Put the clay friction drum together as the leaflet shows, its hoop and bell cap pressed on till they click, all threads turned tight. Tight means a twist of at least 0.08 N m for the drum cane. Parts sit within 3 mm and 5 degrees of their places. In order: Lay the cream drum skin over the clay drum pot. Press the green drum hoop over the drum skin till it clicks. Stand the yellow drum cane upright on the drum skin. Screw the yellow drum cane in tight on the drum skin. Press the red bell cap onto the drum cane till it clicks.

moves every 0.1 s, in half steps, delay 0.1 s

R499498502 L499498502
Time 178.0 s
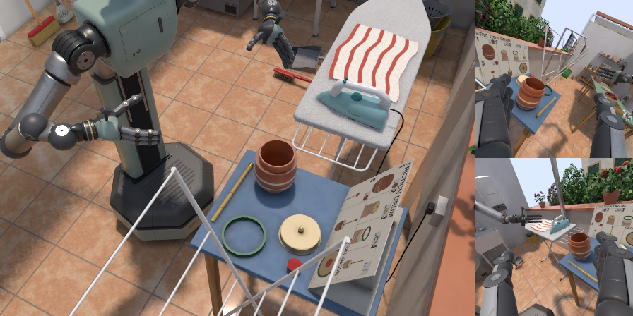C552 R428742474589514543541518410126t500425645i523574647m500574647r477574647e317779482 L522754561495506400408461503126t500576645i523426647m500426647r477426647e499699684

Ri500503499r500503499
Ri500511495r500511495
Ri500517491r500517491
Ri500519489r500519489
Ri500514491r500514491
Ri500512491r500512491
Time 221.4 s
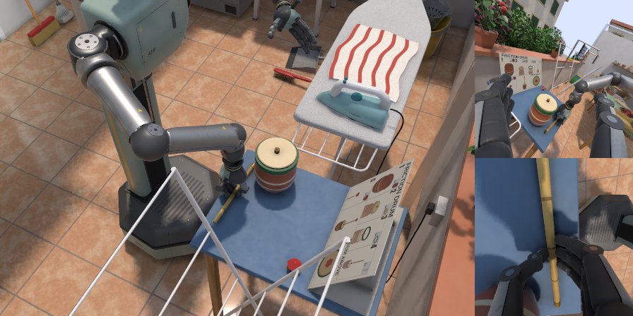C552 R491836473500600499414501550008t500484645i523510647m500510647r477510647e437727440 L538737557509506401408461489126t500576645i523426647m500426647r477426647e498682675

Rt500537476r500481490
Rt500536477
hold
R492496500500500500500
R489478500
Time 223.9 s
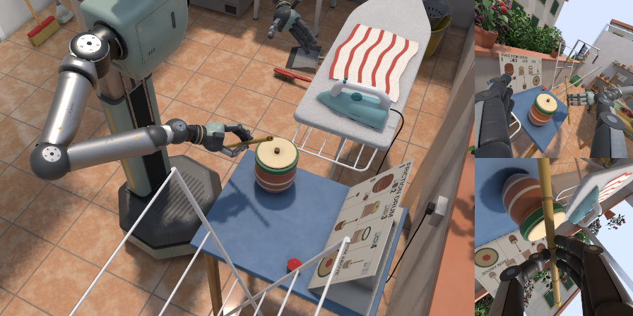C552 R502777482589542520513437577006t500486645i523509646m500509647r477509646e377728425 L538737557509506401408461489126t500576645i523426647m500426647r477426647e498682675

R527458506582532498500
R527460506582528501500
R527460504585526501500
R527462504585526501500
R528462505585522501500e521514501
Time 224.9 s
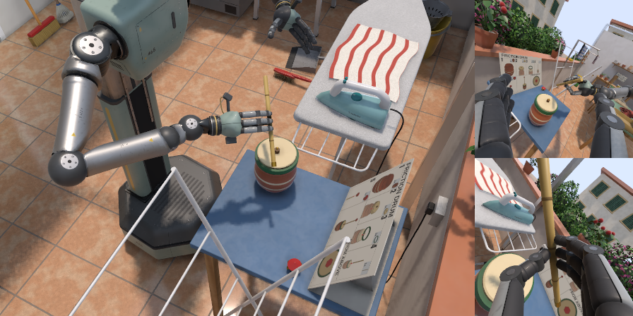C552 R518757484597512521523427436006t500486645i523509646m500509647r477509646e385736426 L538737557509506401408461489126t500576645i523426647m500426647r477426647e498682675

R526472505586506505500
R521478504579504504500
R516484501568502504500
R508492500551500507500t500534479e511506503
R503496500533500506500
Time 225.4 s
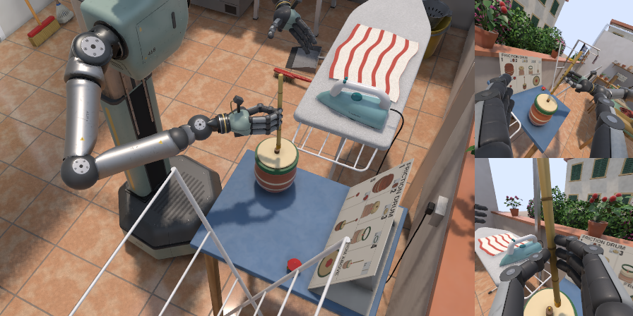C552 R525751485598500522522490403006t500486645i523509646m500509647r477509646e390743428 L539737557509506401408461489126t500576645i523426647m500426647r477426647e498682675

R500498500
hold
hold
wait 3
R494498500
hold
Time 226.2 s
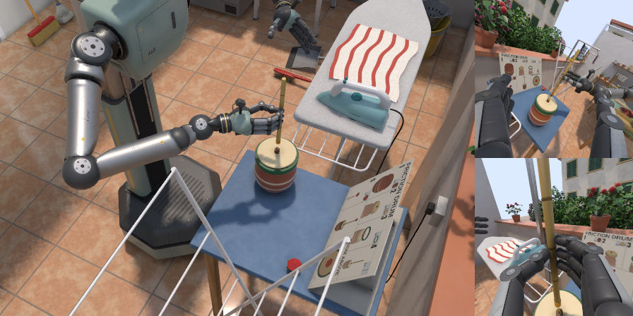C552 R525751485598500522522500402006t500486645i523509646m500509647r477509646e391743428 L538737557509506401408461489126t500576645i523426647m500426647r477426647e498682675

hold
hold
R499510499
R497520497
R497522497
R499516499
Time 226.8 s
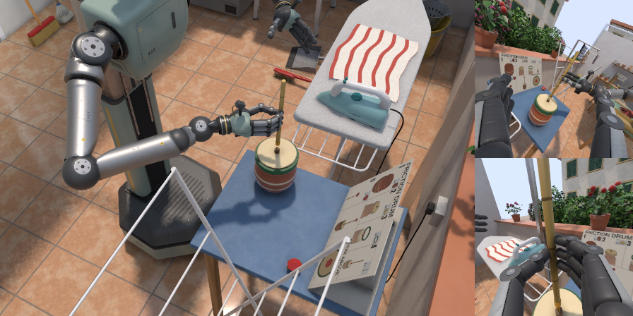C552 R525754484598500522522500402006t500486645i523509646m500509647r477509646e390745428 L538737557509506401408461489126t500576645i523426647m500426647r477426647e498682675

R497508500
hold
R497498500
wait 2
R497500500
R497502500
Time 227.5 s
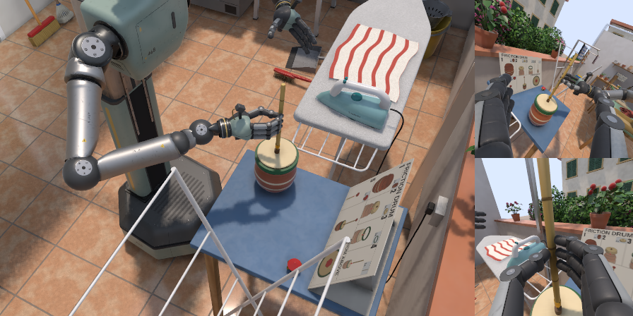C552 R525756484598500522522500402006t500486645i523509646m500509647r477509646e390745428 L538737557509506401408461489126t500576645i523426647m500426647r477426647e498682675

R497504500
R497504500
R497504500
R497504500
R497504500
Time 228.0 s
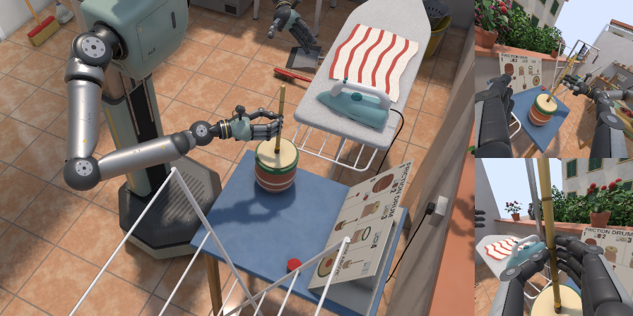C552 R525758484598500522522500402006t500486645i523509646m500509647r477509646e390746429 L538737557509506401408461489126t500576645i523426647m500426647r477426647e498682675

R497504500
R497504500
R497504500t500533480i500479489r500480489
R499504501t500523484i500495498m500479490r500495498
R499504501t500517488i500500502r500500501
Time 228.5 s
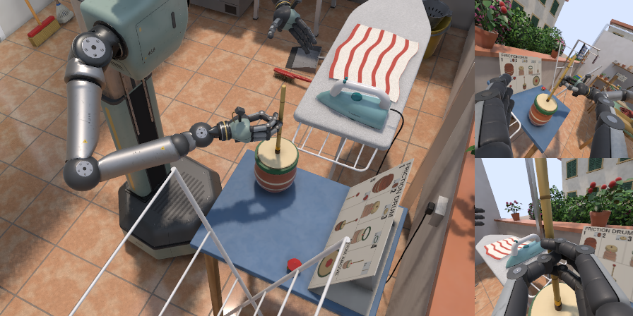C552 R525759484598500522522500402000t500503637i523489636m500510647r477491637e390747429 L538737557509506401408461489126t500576645i523426647m500426647r477426647e498682675

R499506501t500516489m500476489
Rt500516489i500500501m500474488r500500501
R497502500t500517488i500498499r500498500
Rm500473488
Rt500518487i500497499m500472487r500497499
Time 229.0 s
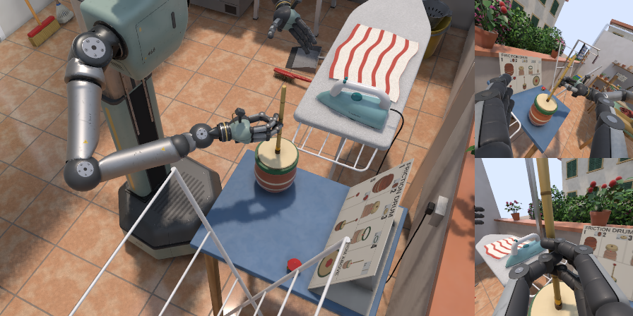C552 R525760484598500522522500402000t500505638i523490638m500512648r477491638e390747429 L538737557509506401408461489126t500576645i523426647m500426647r477426647e498682675

hold
R500498500t500518487
R499490501t500509495i500505504m500478491r500504504
R499484501t500490506i500517509m500491497r500516509
hold
hold
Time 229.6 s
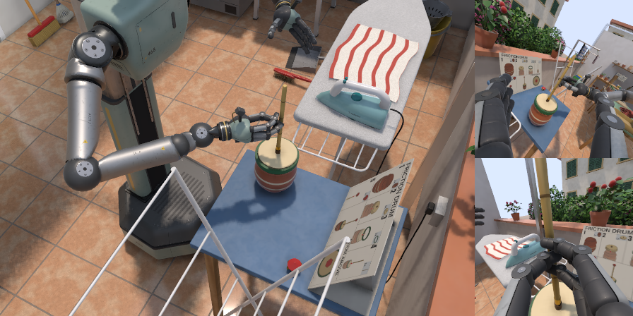C552 R525759484598500522522500402000t500503640i523492641m500513649r477492641e390747429 L538737557509506401408461489126t500576645i523426647m500426647r477426647e498682675

Rm500492498
hold
Rt500532476i500479490m500472487r500481491
Rt500502499i500499500m500494497r500501501
Rt500532476i500482490m500473486r500484491
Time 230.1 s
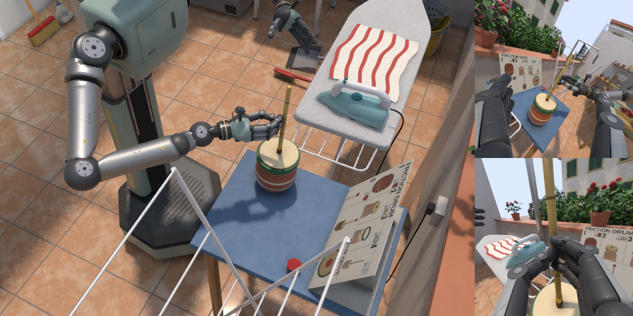C552 R525759484598500522522500402000t500500643i523495643m500509649r477495643e390747429 L538737557509506401408461489126t500576645i523426647m500426647r477426647e498682675

Rt500494503i500510505m500492498r500511505
Rt500495502i500509504m500493497r500509504
Rt500492504i500513506m500493497r500513506
Rm500493497
Rt500506497i500498499m500489495r500499499
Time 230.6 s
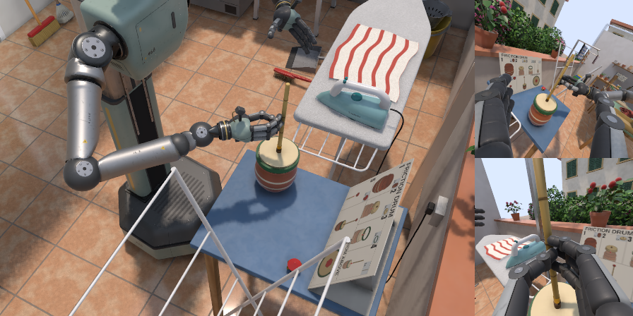C552 R525759484598500522522500402000t500497644i523501646m500510649r477501646e390747429 L538737557509506401408461489126t500576645i523426647m500426647r477426647e498682675

Rt500509496i500495498m500488495r500495498
Rt500510495
Ri500497498m500487494r500496498
Rt500526481i500485492m500472487r500485492
Rt500523484i500488494m500474488r500488494
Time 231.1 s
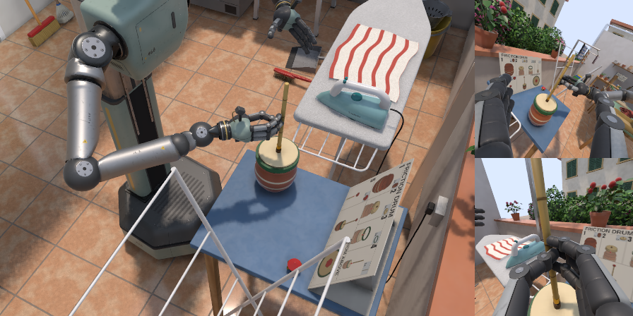C552 R525759484598500522522500402000t500501642i523496643m500510649r477497643e390747429 L538737557509506401408461489126t500576645i523426647m500426647r477426647e498682675

Rt500516489i500493497m500477490r500493497
Rt500490504i500514507m500492497r500513506
Rt500488504m500494497
Rt500490504
Rt500496502i500506502m500493497r500506503
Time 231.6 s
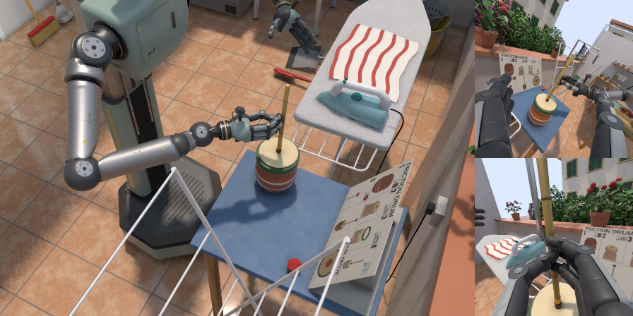C552 R525759484598500522522500402000t500497642i523500645m500510649r477499644e390747429 L538737557509506401408461489126t500576645i523426647m500426647r477426647e498682675

Rt500504499i500500499m500492496r500501500
Rt500508496i500497498m500491496r500498499
Rt500514493i500494497m500488495r500496498
Rt500518490i500492496m500484493r500494497
Rt500518490i500490496m500480492r500492497
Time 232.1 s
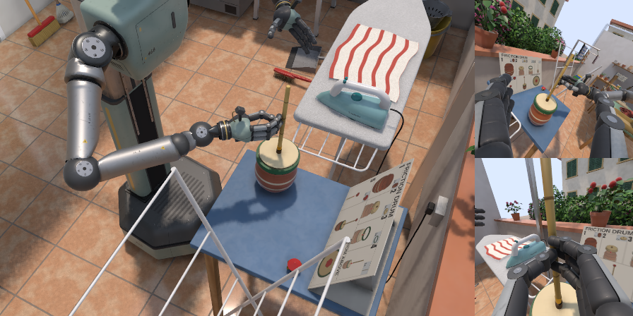C552 R525759484598500522522500402000t500498643i523499644m500509648r477498644e390747429 L538737557509506401408461489126t500576645i523426647m500426647r477426647e498682675

Rt500513494i500495499m500482494r500496499
Rt500507497i500500502m500483495r500501502
R494500500t500503499i500504503m500485495r500505503
R492500500t500495502i500511504m500494497r500510504
R489498497
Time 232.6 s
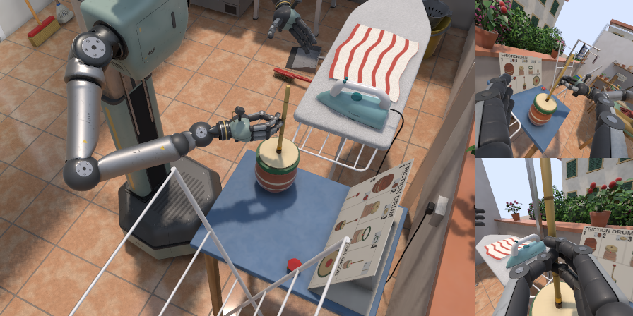C552 R524759484598500522522500402000t500497644i523496645m500509650r477497645e390747429 L538737557509506401408461489126t500576645i523426647m500426647r477426647e498682675

R487498496
R486498498t500499500m500494497
R487498499t500503499i500500499m500494497r500501500
R487498499t500503499
R490500499t500504499m500494497r500499500
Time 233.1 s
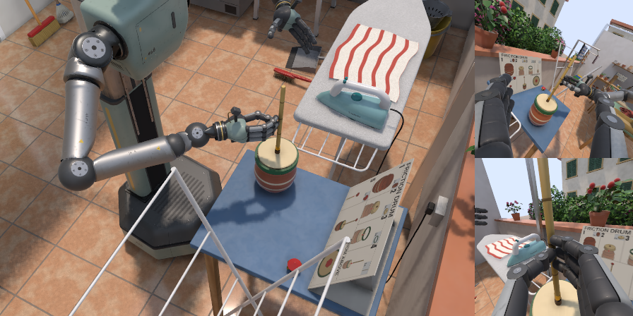C552 R521759484598500522522500402000t500495644i523503646m500509649r477503646e387746429 L538737557509506401408461489126t500576645i523426647m500426647r477426647e498682675

R493500499t500504499i500499500m500493497r500499500
Rt500504498i500499500r500498499
R496498499t500503499r500499500
hold
Rt500500501i500501501m500494498r500501501
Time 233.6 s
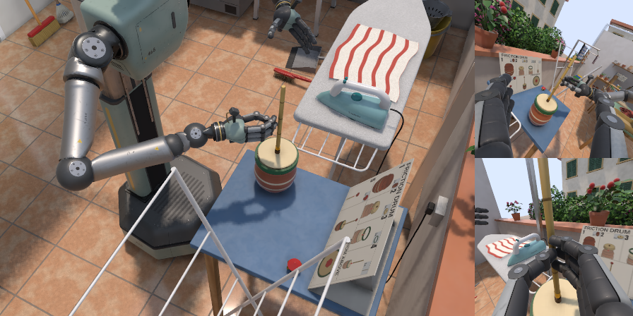C552 R521759483598500522522500402000t500496644i523502645m500509649r477502646e386746429 L538737557509506401408461489126t500576645i523426647m500426647r477426647e498682675

Rt500497502i500506503m500497499r500506502
Rt500480507i500526506m500515504r500531507
Rt500459508i500560504m500537504r500568502
Rt500438501i500588486m500552501r500584488
Rt500449497i500574480m500549495r500573476
Rt500462493i500545479m500535493
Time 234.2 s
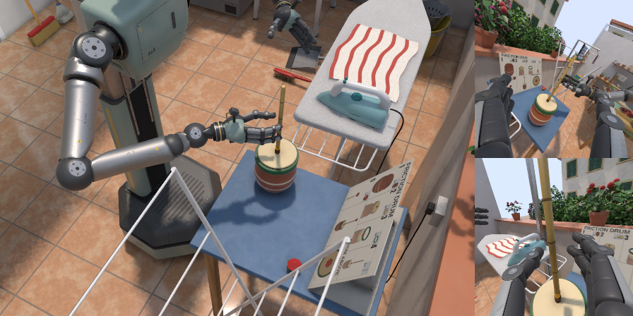C552 R521759483598500522522500402075t500454653i523571649m500547653r477572648e386746429 L538737557509506401408461489126t500576645i523426647m500426647r477426647e498682675

Rt500478493i500518487r500519487
Rt500488496i500509492m500509497r500508494
Rt500493497
R494492500489500497500t500500498m500497499
R487478499467500494500t500505499m500493500
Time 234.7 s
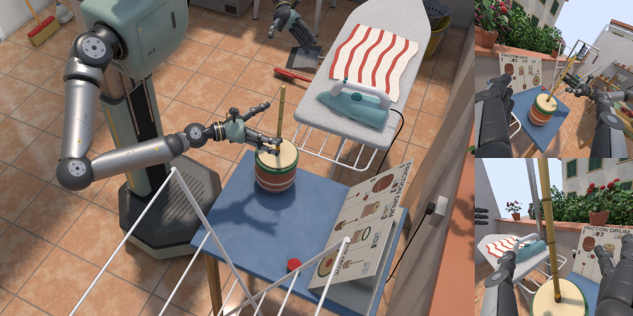C552 R521759483598500522522500402126t500426646i523601630m500573647r477602630e386746429 L538737557509506401408461489126t500576645i523426647m500426647r477426647e498682675

R480466498446498493500t500509499m500490500
R473460499429496496500t500510500m500490500
R469458498416496498500t500510500m500490500
R469458498412492500500t500508500m500489500e476436485
R470458499411488501500t500507500m500489500e481434488
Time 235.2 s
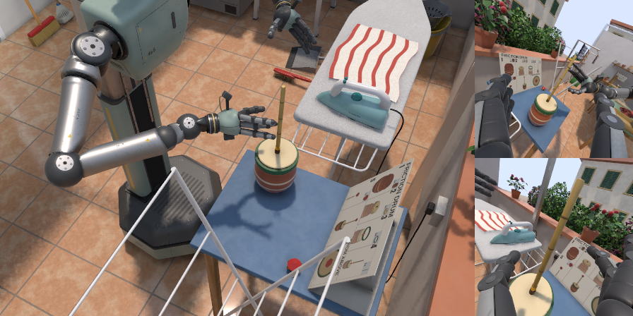C552 R515750483597510522523442422103t500438645i523602629m500559647r477601630e380733425 L538737557509506401408461489126t500576645i523426647m500426647r477426647e498682675

R472460501411486501500t500506500m500489500e483440489
R473464499414482501500t500506500m500489500e487446493
R476464499414478501500t500507500m500489500e494450494
R479466499415476502500t500508499m500488500e504452493
R482468499415472502500t500509500m500488500e513452495
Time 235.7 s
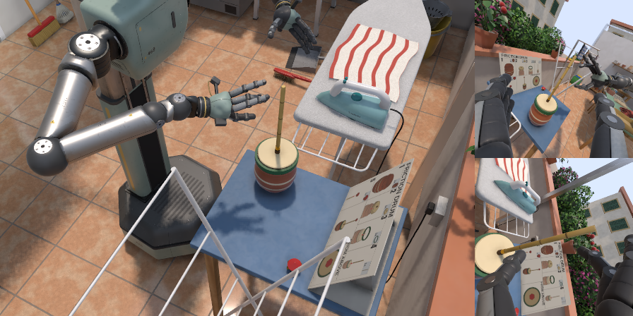C552 R508740482594526521530406486081t500445646i523602629m500544647r477601630e377721424 L538737557509506401408461489126t500576645i523426647m500426647r477426647e498682675

R484470499418470502500t500509500m500488500e521450495
R487470499417468504500t500509500m500495500
R489472500419464504500t500509500m500495500
R490472502422460503500t500509500m500497500
R492474500424458505500t500509500
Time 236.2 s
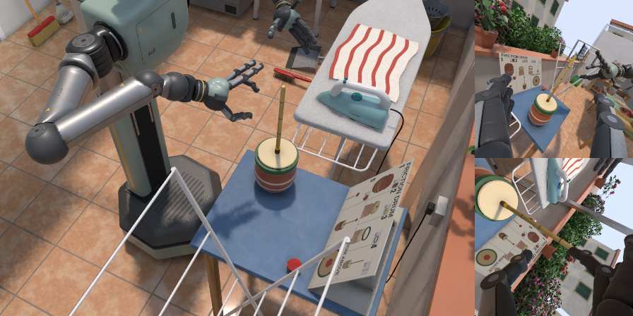C552 R504732482586547520521432571055t500458645i523602629m500531647r477601630e383706423 L538737557509506401408461489126t500576645i523426647m500426647r477426647e497682675

R494476500424456505500t500511500m500498500
R499476501425452506500t500504499i500500501m500491498r500501499
R501476501428448506500t500515496i500498502m500475492r500499501e541446512
R501478501431446506500t500502500i500500501m500501500r500501499
R503480500434444506500t500502500r500502498
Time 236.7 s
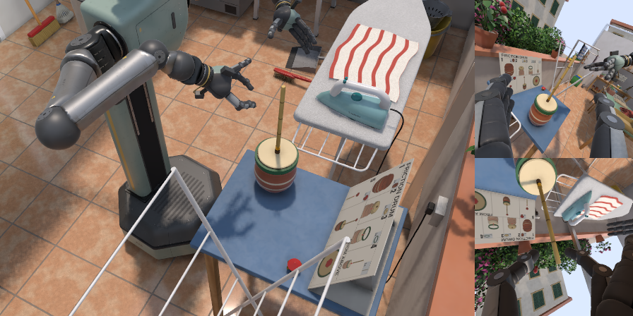C552 R504726482576563517486489598035t500468645i523603629m500521645r477601631e392695425 L538737557509506401408461489126t500576645i523426647m500426647r477426647e498682675

R506478503435440507500
R509480503437438509500
R511482503439436509500r500503497
R513482501442434509500e546448530
R514484502447432510500e541442536
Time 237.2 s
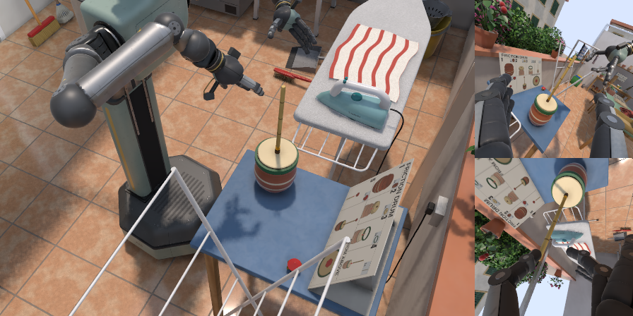C552 R506721483560579514431541559040t500471645i523602629m500528647r477601631e406679432 L539737557510506401408461489126t500576645i523426647m500426647r477426647e498682675

R516486504448430511500e537432546
R517486502451428511500e537432551
R520486502455426513500e536432558
R524488501459424514500e543438563
R526490502462424514500e548450565
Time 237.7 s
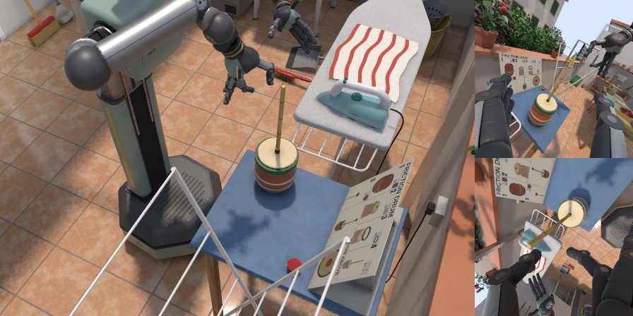C552 R511717484541591509411542481040t500471645i523602629m500528647r477601631e416661447 L538737557509506401408461489126t500576645i523426647m500426647r477426647e498682675

R527494504466420515500e549446579
R528494502471420516500e550450589
R530492501474420516500
R531496502475420518500
R531500502479422519500
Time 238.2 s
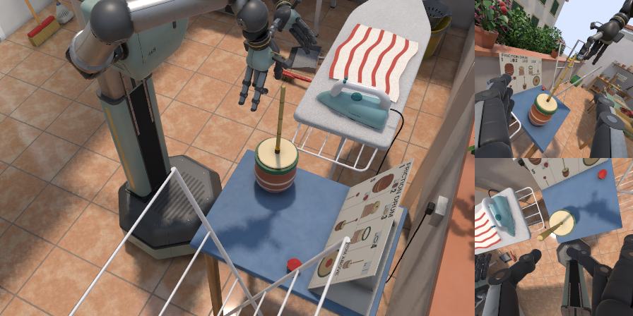C552 R520716484520598505448516416040t500471645i523602629m500528647r477601631e431650471 L538737557509506401408461489126t500576645i523426647m500426647r477426647e498682675

R531502502485422519500
R526506502491438519500
R518508501493458519500
R508506500496476513500
hold
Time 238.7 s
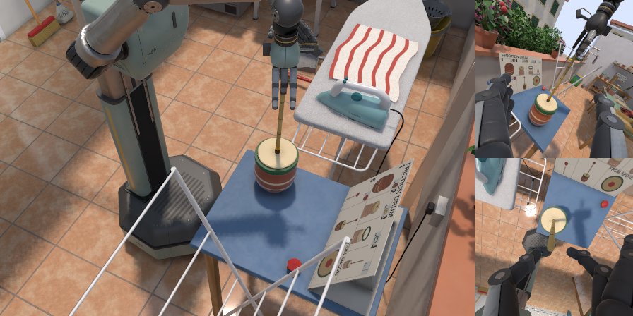C552 R527717485502600501497501400040t500471645i523602629m500528647r477601631e445651494 L539737557509506401408461489126t500576645i523426647m500426647r477426647e498681675

hold
R493498499500500500500
hold
hold
R500516506t500503500m500496500r500502498
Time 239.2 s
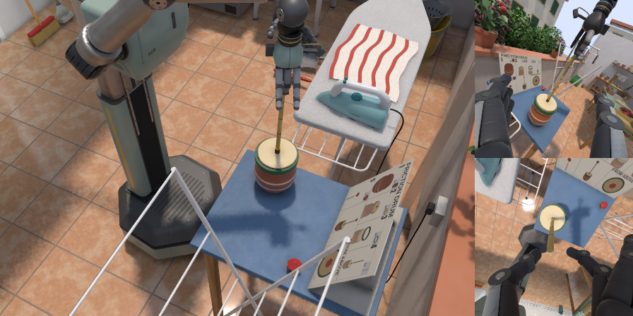C552 R527717485500600500502500400040t500471645i523602629m500528647r477601631e447652497 L538737557509506401408461489126t500576645i523426647m500426647r477426647e498681675

R497532509t500504500m500495500
R496536504m500495500
R496532502t500504500m500495500
R496520502t500504500m500495500
Rt500504500
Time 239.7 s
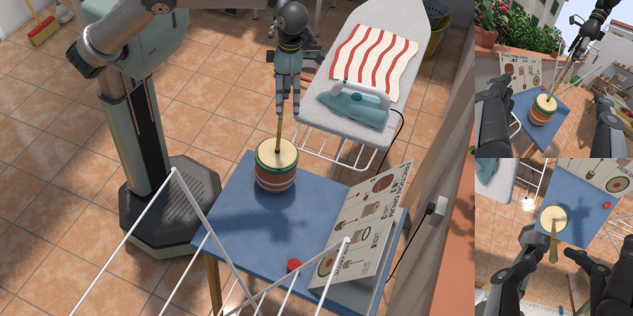C552 R528724487499600500501500400031t500474644i523602629m500523647r477600631e448654493 L539737557509506401408461489126t500576645i523426647m500426647r477426647e498681675

Rt500501500m500499500
Rt500506498i500498502m500489496r500501499
Rt500501500i500500499m500498500r500503498
R494498497t500504501m500496501
R493498496m500499502
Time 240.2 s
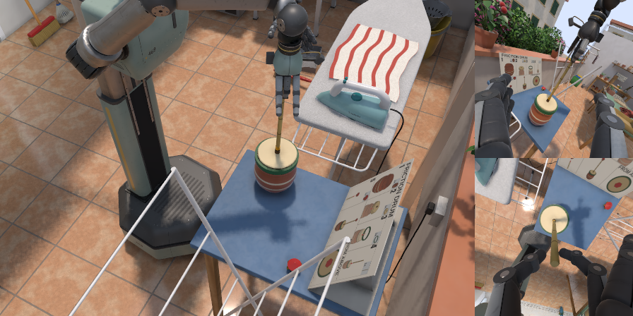C552 R528725487500600500501500400018t500479644i523602630m500515645r477600632e448654492 L539737557509506401408461489126t500576645i523426647m500426647r477426647e498681675

R493498496500502500500t500503501i500502498m500496501
Rt500505500m500495500
R497500500499502499500t500505500m500494500
R497500500t500505500m500494500
R496500499500504500500t500504499m500493497
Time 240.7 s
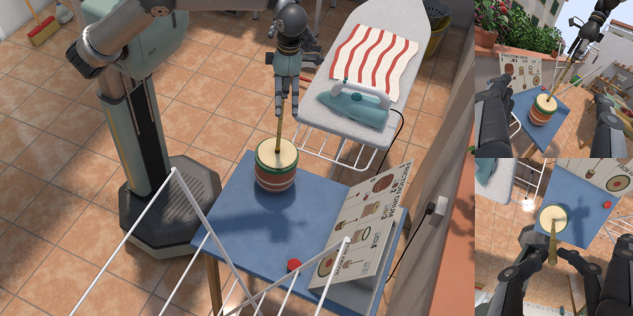C552 R528725486500600500500500400011t500483645i523599632m500512647r477602629e448654492 L538737557509506401408461489126t500576645i523426647m500426647r477426647e498681675

R496500499500508500500t500511495i500501499m500481490r500495504
R496504499500514500500t500518491i500498502m500471483r500494505
R496504502500518500500t500520490i500495504m500470482r500494505
R496504502500526500500t500520490i500494505m500469482r500494505
R496504499500540500500i500494504r500494505
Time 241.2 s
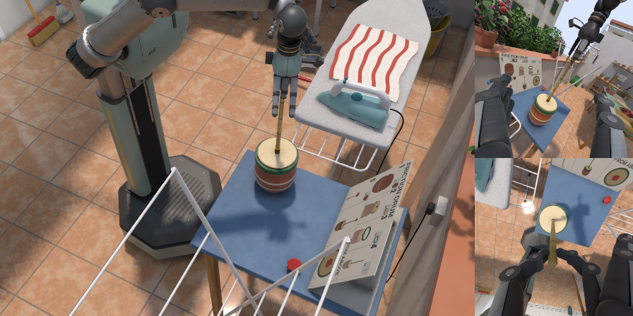C552 R528726486500600500490500400007t500485644i523597635m500510646r477598633e448654492 L538737557509506401408461489126t500576645i523426647m500426647r477426647e498681675

R496502499500566500500i500495504r500493505
R497502500499592499500r500493504e510510495
R497504500499604499500r500493504e506504500
R497502500499606499500r500493504e504504501
R496502499500606500500r500493504e506506503
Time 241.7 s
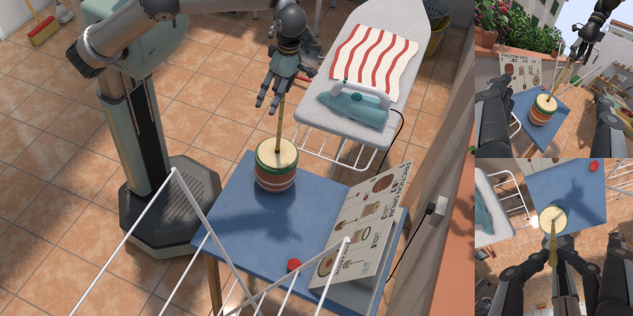C552 R528726486500600500430500429007t500486644i523589640m500510646r477588640e449656490 L538737557509506401408461489126t500576645i523426647m500426647r477426647e498682675

R497504500500608500500i500499500r500493504e506506503
R499502499499606499500e506504503
R499502499497606500500t500519491i500498501r500496502e504504504
R497502500500608500500i500495503e506504503
R497502500499608499500e504504501
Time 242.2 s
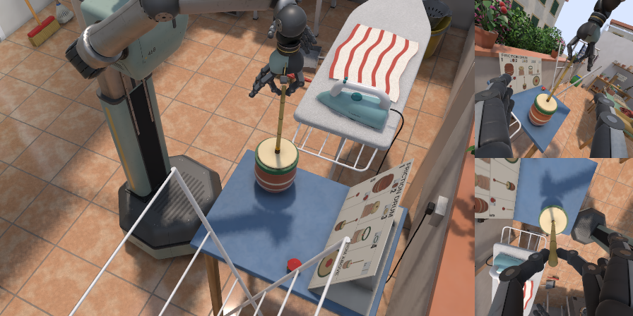C552 R528726486500600500404500529007t500486644i523588640m500510646r477579645e450656490 L538737557509506401408461489126t500576645i523426647m500426647r477426647e498682675

R497502497499608499500e504504501
R497502497499608499500e504504501
R497502497499606499500e504504501
R496502499500604500500e507504501
R496502499500606500500e507504501
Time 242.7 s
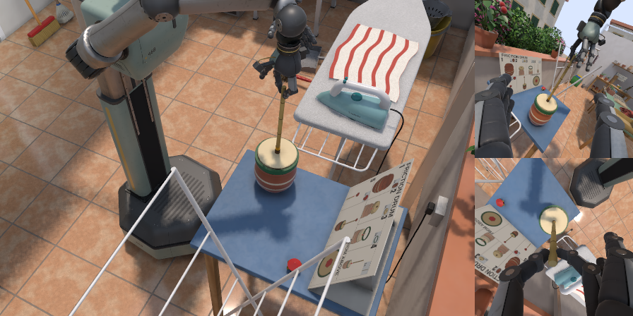C552 R528726487500600500464500593007t500486644i523583643m500510646r477579645e450656490 L538737557509506401408461489126t500576645i523426647m500426647r477426647e498682675

R497502497497606500500e503502503
R497502497497606500500e503502506
R497502497499608499500e503502503
R497502497499608499500e504504501
R496502496499606499500e507504501
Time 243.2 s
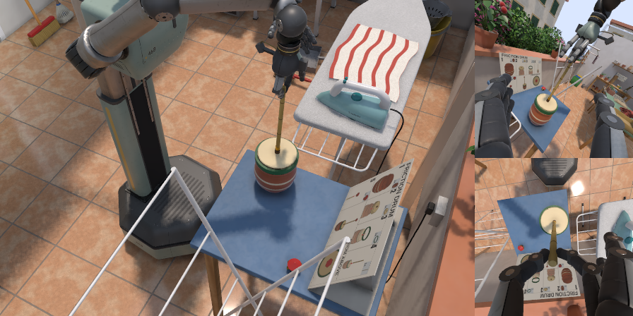C552 R528726487500600500559500580007t500486644i523583643m500510646r477578645e449656490 L538737557509506401408461489126t500576645i523426647m500426647r477426647e498682675

R496502496499606501500e504506504
R496502499499606501500e504504507
R496502499497606500500e504504504
R496502499499602499500e506506500
R496502499499588499500e504506501
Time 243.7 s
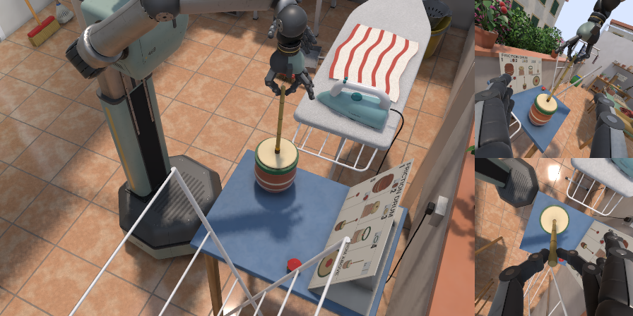C552 R528726487500600500600500494007t500485644i523583643m500510646r477578645e450656490 L539737557509506401408461489126t500576645i523426647m500426647r477426647e498681675

R494502497500570500500
R494502497500540500500
R497502497500514500500
R496502499
hold
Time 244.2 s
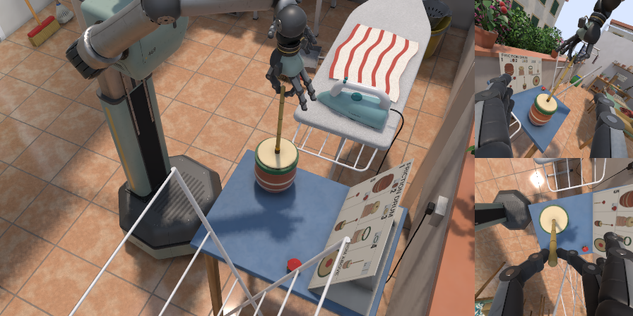C552 R528726486500600500584500445007t500485644i523583643m500510646r477578645e450658489 L539737557509506401408461489126t500576645i523426647m500426647r477426647e498682675

Rt500515494m500476488
R496498499500498500500t500505498m500491497
R496496499t500499500m500500501
R496496499500494500500m500501500
R496496499500482500500t500500499
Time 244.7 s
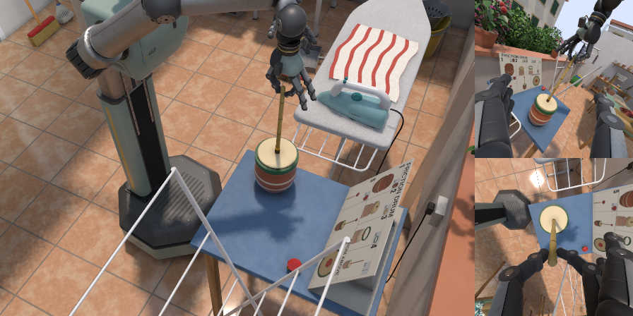C552 R528726486500600500584500446010t500483645i523583643m500511647r477578645e450657490 L539737557509506401408461489126t500576645i523426647m500426647r477426647e498682675

R494496500501446501500t500500499m500501499
R494496500501410501500t500498499m500502499e486480515
R494498500503394500500t500494500i500506496m500507499r500508496
R494500500503390500500t500493500i500511493r500514492
R496500499501388499500t500496501i500515490m500505500r500517489
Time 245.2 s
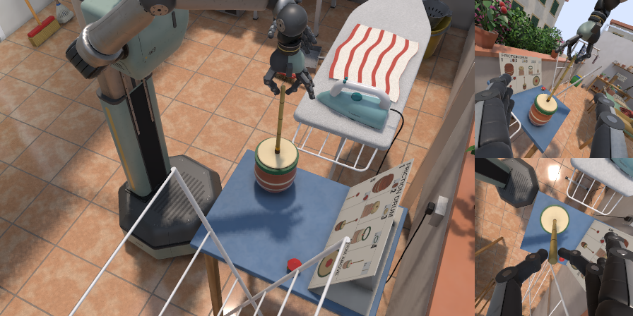C552 R528725487499600500599501513018t500480644i523586642m500516646r477582644e447653492 L538737557509506401408461489126t500576645i523426647m500426647r477426647e498681675

R496498499501388499500t500499501i500512491r500516489
R496498499503390500500t500502500i500508493r500512491
R496498499503392500500t500502500i500504496e502502504
R497498500501390499500i500505495r500503497e506506500
R497500500501390499500r500502498e504504501
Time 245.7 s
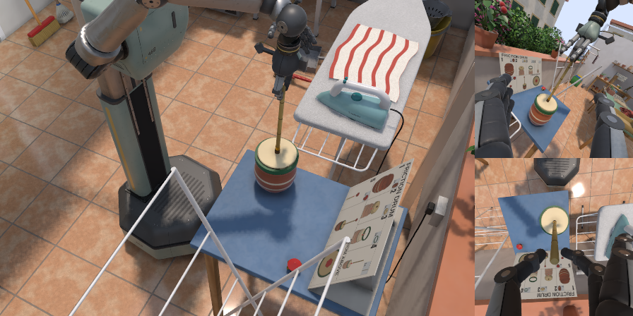C552 R528725486500600500528500596022t500479645i523597634m500519646r477601631e444650494 L538737557509506401408461489126t500576645i523426647m500426647r477426647e498682675

R496500499503388500500e506504503
R496498499503388500500r500504497e506504503
R496498499501390499500e506504503
R496498499501390499500r500502498
R497498500500390500500e506502506
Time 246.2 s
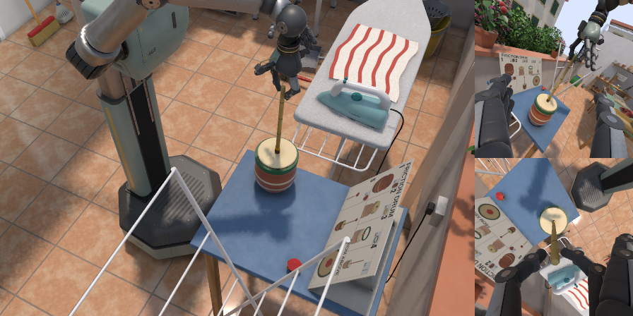C552 R528725486500600500438500578022t500479645i523598634m500519646r477602629e444650494 L539737557509506401408461489126t500576645i523426647m500426647r477426647e498681675

R496498502500388500500e509504503
R496500502503390500500e506506500
R496498499503390500500e503504503
R497498497501388499500e504504504
R496498499501388499500e506504503
